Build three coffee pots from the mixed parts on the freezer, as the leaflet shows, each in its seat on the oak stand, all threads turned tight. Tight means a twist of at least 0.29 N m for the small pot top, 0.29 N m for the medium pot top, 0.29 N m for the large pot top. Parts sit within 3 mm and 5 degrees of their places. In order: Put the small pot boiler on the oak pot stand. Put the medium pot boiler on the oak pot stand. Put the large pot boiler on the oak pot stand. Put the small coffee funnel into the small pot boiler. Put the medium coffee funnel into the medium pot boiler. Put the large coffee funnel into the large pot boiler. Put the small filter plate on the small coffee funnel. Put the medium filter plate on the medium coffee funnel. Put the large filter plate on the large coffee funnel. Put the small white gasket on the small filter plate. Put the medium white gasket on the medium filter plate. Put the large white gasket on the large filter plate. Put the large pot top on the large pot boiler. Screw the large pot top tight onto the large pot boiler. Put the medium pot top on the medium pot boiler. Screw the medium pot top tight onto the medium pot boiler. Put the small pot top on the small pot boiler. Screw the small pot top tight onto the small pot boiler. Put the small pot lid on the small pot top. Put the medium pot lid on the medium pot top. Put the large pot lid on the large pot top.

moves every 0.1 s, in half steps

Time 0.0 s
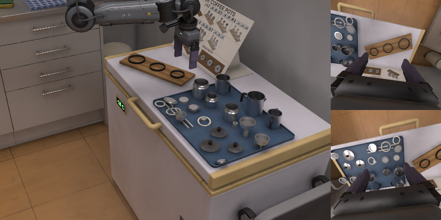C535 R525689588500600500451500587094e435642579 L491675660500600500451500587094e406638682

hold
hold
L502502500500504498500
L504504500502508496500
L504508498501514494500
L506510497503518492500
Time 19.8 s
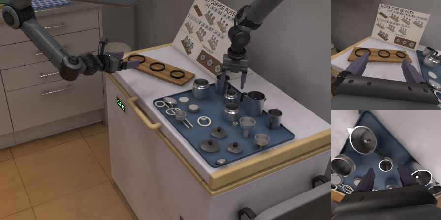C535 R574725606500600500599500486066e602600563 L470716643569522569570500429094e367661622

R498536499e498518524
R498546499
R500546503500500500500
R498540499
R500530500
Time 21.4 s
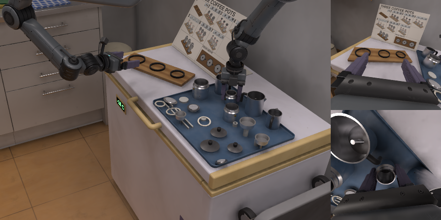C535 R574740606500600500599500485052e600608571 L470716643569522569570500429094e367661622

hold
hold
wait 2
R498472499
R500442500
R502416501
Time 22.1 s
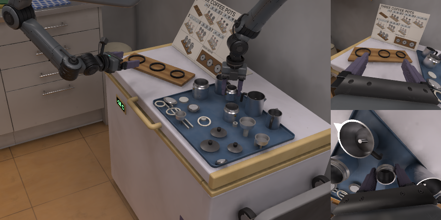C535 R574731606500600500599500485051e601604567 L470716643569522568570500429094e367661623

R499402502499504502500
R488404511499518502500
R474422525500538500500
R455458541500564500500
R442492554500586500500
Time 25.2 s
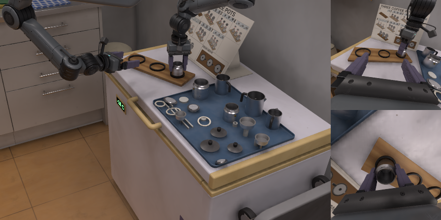C535 R521735656500600500402500482051e574632615 L470716643569522569570500429094e367661622

R501512498
R500506500
hold
hold
R500500500500500500514
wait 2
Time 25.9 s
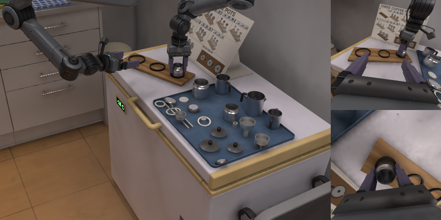C535 R521737655500600500402500482051e573633614 L470716643569522569570500429094e367661622

hold
hold
hold
R498488499
R498462499
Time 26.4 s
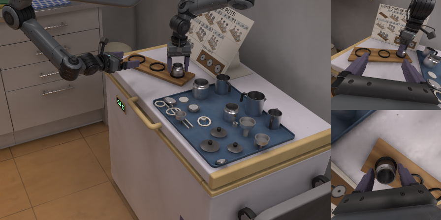C535 R521736655500600500402500482065e574633614 L470716643569522569570500429094e367661622

R508436491
R520420475
R536428447500498500509
R553456414
R567478394498498499500
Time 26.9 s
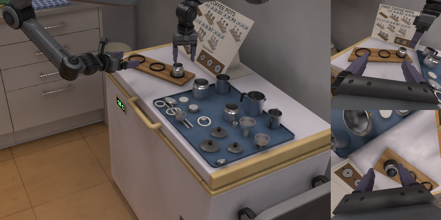C535 R527719647500600501402500481065e586624604 L470716643569522568570500429094e367661623

R569488389497498500500e563454399
R570490391499496502500
R570488391
R569488389500498500500
R568490390500498500500
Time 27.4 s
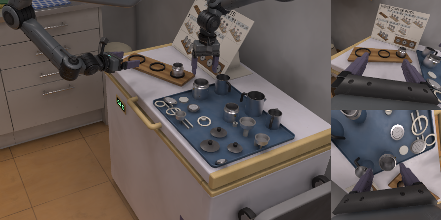C535 R548715613500600500402500479074e600609573 L470716643569523568570500429094e367661623

R570490391500498500500
R570488391500498500500
R567494394500496500500
R565504400
R552520421500498500500
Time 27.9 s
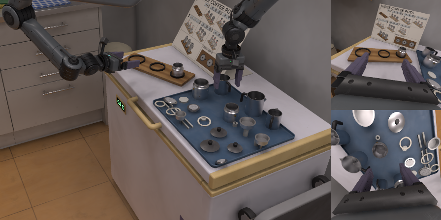C535 R567713584500600500403500476074e600585547 L470716643569522568570500429094e367661623

R531538453
R512544479
R502536494
R501520498
R500508500
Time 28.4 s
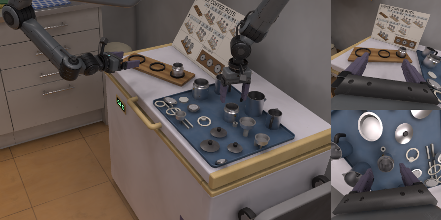C535 R571722577500600500403500476074e601588547 L470716643569523569570500429094e367661622

hold
hold
hold
hold
R502518501
R502536501
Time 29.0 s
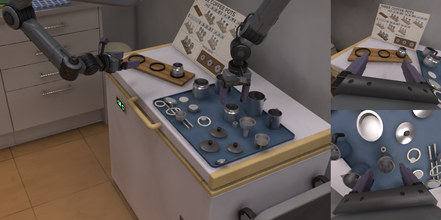C535 R572725577500600500403500476074e601589548 L470716643569522569570500429094e367661622

R499546502
R498546499
R500540500
R502530501
R500520500
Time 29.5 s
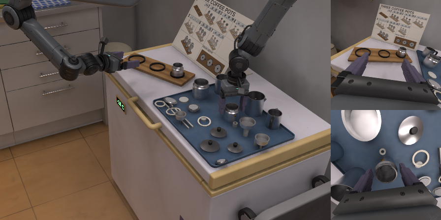C535 R571735577500600500403500476074e601599553 L470716643569522569570500429094e367661622

R498514499
hold
hold
R502500501500500500473
hold
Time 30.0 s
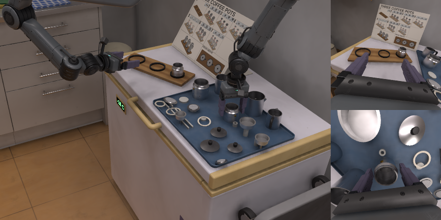C535 R572737577500600500403500476074e601600554 L470716643569522569570500429094e367661622

hold
hold
hold
hold
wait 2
R500476500
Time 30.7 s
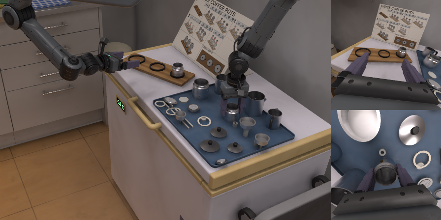C535 R571737577500600500403500476059e601600554 L470716643569522569570500429094e367661622

R499448502
R496422507500494500500
R485410518500486500500
R463432547500470500500
R441464574499452502500
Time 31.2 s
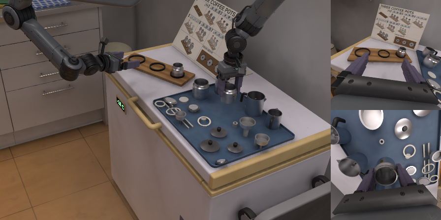C535 R567719582500600500407500464059e601589549 L471716643569522568570500429094e367661622

R428484593499440502500
R422490599500436500500e502578585
R421492601500434500500
R424492601500434500500
R424492598500434500500
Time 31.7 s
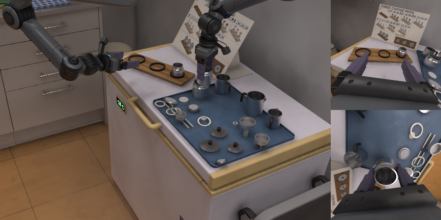C535 R544715612500600500450499413059e600608572 L470716643569522569570500429094e367661622

R422492599500434500500
R421492601500436500500
R421492601500436500500e446534627
R422490599500434500500e440508632
R424490598500434500500e433486631
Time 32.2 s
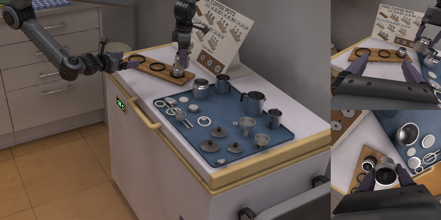C535 R522713640500600499513499401059e587619607 L470716643569522569570500429094e367661622

R424492598503436500500e426476620
R424492598503436500500e419482604
R425490596500438500500 L500500500
R429494589500442500500
R444518570502454501500
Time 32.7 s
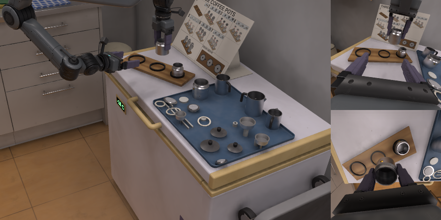C535 R502712666500600500566500424059e565615635 L470716643569522569570500429094e367661622

R463542547502468501500
R482554524500482500500
R494556508
R500544500502498501500
R501526498
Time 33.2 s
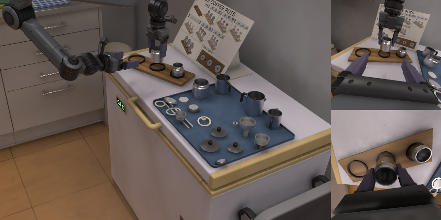C535 R498725671500600500575500433059e555621638 L470716643569523569570500429094e367661623

R503512500
hold
hold
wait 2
R502514501
R502528501
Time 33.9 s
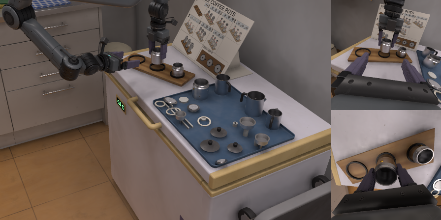C535 R499727671500600500574500433059e554623638 L470716643569522569570500429094e367661623

R500530500
R500526500
R500520500
R500514500
hold
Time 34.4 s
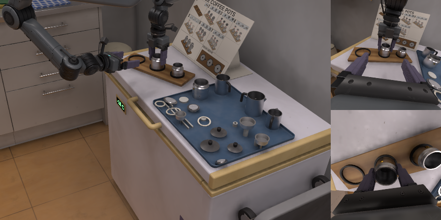C535 R499734671500600500574500433059e552626637 L470716643569522569570500429094e367661623

hold
R500502500500500500514
hold
hold
hold
hold
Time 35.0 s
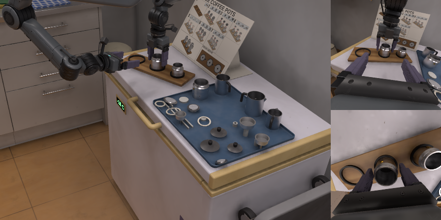C535 R499734671500600500574500433073e552626637 L470716643569522569570500429094e367661623

hold
R500494500
R500476500
R503454500
R512430489500496500500e533460504
R522418474500492500509e548450498
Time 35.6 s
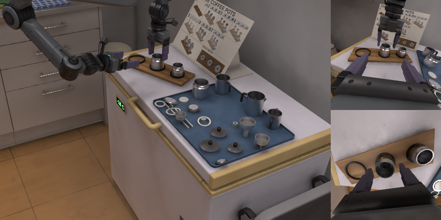C535 R499724670500600500575500434073e556621637 L470716643569522568570500429094e367661623

R548438446498488499500
R568464421498482499500
R577478408500478500500
R578484406500478500500
R578488406497478500500
